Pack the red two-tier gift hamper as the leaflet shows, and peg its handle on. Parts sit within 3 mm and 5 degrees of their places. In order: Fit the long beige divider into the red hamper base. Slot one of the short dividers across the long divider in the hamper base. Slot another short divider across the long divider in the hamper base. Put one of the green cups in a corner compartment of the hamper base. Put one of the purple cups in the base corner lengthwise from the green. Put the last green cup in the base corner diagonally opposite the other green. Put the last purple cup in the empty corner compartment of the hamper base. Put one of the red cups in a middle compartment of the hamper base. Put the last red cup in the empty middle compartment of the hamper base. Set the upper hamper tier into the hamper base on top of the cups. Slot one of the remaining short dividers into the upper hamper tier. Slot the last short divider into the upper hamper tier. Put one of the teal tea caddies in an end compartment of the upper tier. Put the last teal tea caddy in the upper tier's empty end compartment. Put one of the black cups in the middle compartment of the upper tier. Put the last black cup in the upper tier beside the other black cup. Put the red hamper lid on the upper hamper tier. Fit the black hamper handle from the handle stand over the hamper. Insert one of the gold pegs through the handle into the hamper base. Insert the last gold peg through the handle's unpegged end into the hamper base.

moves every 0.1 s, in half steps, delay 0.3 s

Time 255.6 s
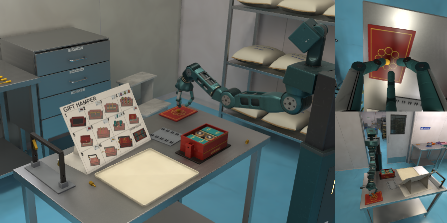C524 R531723778494600507545509411031t500476653i520512652m479512652e586687714

R502504499500500500500
hold
R500500500
hold
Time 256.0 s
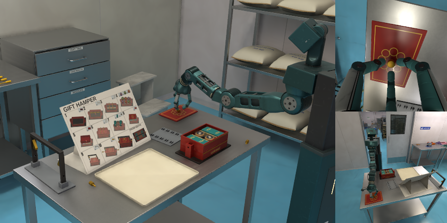C524 R527727780491599509548512413031t500476653i520512652m479512652e586687714

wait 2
R498512499
R495526497
R495528497
R498520499
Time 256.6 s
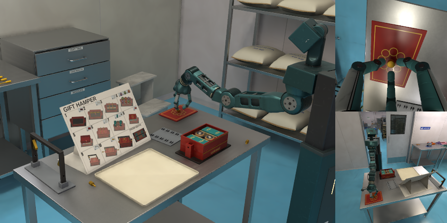C524 R527727780491599509548512413031t500476653i520512652m479512652e586687714

R500510500
hold
Rt500503500i499499501m502499500
Rt500505500i497498501m504498500
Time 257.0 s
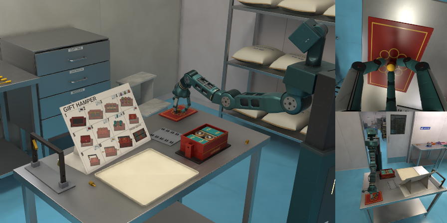C524 R526732779491599508548512413031t500476653i520512652m479512652e586689714

Rt500505500
Rt500505500i496498500m504498500
Rt500505500i495497500m504498500
Rt500501500m504498500
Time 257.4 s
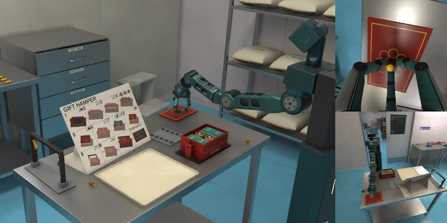C524 R527732779492599509548512413026t500480653i519511652m482511652e586689714

Ri496498500m500500499
Rt500503499i499499500m502499499
Rt500512495i490494494m512493494
Rt500519490i481489487m522487487
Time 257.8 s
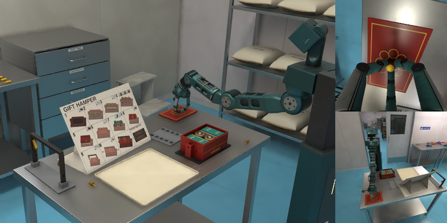C524 R526732779491599508548512413019t500482653i514508653m484509653e586689714

Rt500520489i478488485m524486485
Rt500516492i483490489m520488488
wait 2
R500486500
R499470496
R496456476499500498500t500516492i482490489m521487488
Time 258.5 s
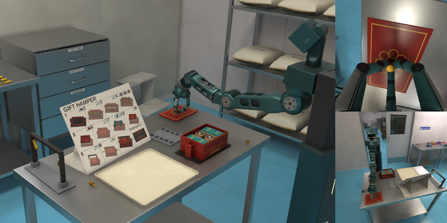C524 R526732779491599508548511413015t500484652i512507651m485509652e586689714

R497454449497500495500t500519490i480488486m523486485
R493456429494500493500t500521489i477487484m525485483
R493460421492502492500t500521488i476486483m526484482
R495470429490502492500
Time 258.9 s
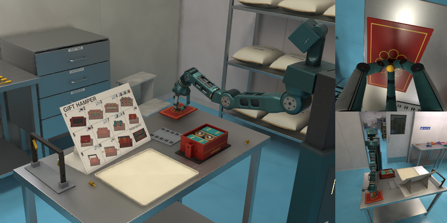C524 R526727777492599508548511413015t500484652i512507651m485509652e586688713

R497480443492500492500
R500488461
R499492473497500497500
R501496487498500499500
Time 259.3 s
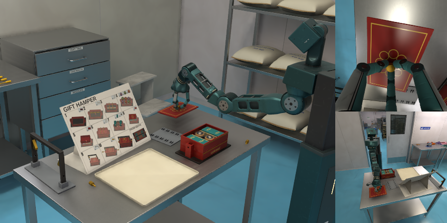C524 R525720763497600504548505412015t500484652i512507651m485509652e582691707

hold
hold
hold
R500492500
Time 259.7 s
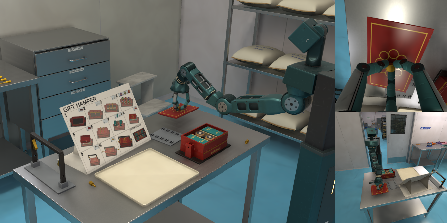C524 R525718755500600500548500412015t500485652i512507651m485509652e580691705

R500482500e500484500
R500472500e500472500
R502462499i476487484m526484482e500464500
R502454499i476487484m526484482e500458500
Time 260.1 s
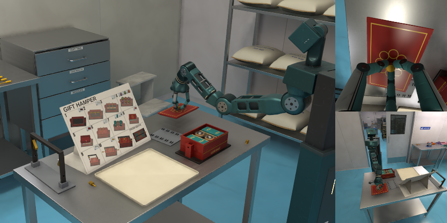C524 R525717755500600500548500412015t500485652i512507651m485509652e580691705

R500448500i476487484m526483482e498452501
R500450500e498454501
R501458498i476487483m526483481e500460500
R501458498i476487483m526483481e500460500
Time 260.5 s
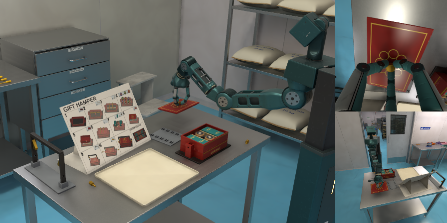C524 R525711755500600500548500412015t500485652i512507651m485509652e580683705

R500460500i476487483m526483481e500460500
R500462500i476487484m526483482e500462500
R500460500i476487484m526483482e500460500
R500456500i476487484m526483482e500458500
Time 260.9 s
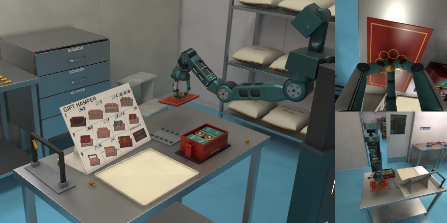C524 R525700755500600500548500412015t500484652i512507651m485509652e580674705

R502458499i476487483m526483481e500460500
R502458499i476487483m526483481e500460500
R502458499i476487484m526483482e500460500
R500458500i476487484m526483482e500458500
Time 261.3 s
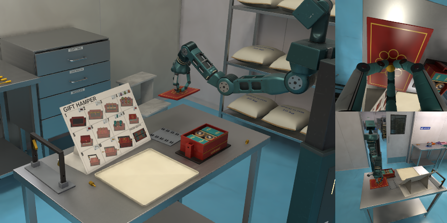C524 R525691755500600500548500412015t500484652i512507651m485509652e580665705

R500458500i476487484m526483482e500458500
R500460500i476487483m526483481e500460500
R502460499i476487483m526483481e500462500
R502458499i476487483m526483481e500460500
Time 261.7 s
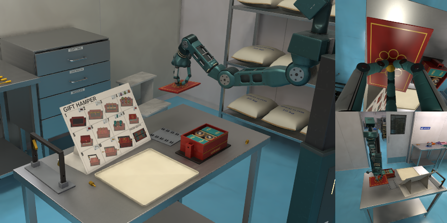C524 R525682755500600500548500412015t500484652i512507651m485509652e580656705

R502458499i476488484m526483482e500460500
R500464500t499521489i476488484m526483482e500464500
R499476498i476488483m526483481e501472498
R499486498i476488483m526483481e504484499
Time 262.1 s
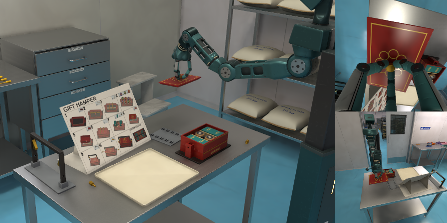C524 R525674755500600500548500412015t500484652i512507651m485509652e580648705

Rt499521488i476488483m526483481
Rt499521488i476488483m526483481
Rt499521488i476488484m526483481
Rt499521488i476488484m526483481
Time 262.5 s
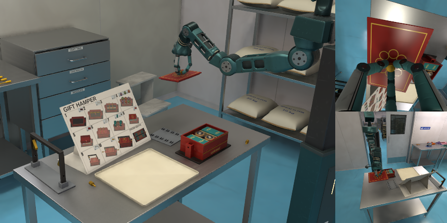C524 R525668755500600500548500412015t500484652i512507651m485509652e580642705

R502496499t499521488i476488484m526483481
R504500491t499521488i476488483m526483481
R506508476t499521488i476488484m526483481
R510520454t499521488i476488484m526483481
R517528431500502500500t499521488i476488484m526482481
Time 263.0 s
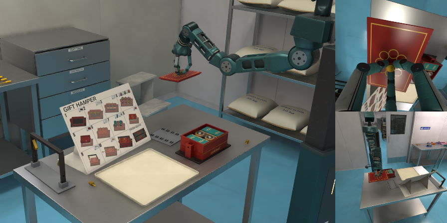C524 R525668755500600500548500412015t500484652i512507651m485509652e580642705

R523536415502502501500t499521488i476488484m526482481
R530540405505502503500t499521489i476488484m526482481
R537542399505502503500t499521489i476488484m526482481
R537542399503502503500t499521488i476488484m526482481
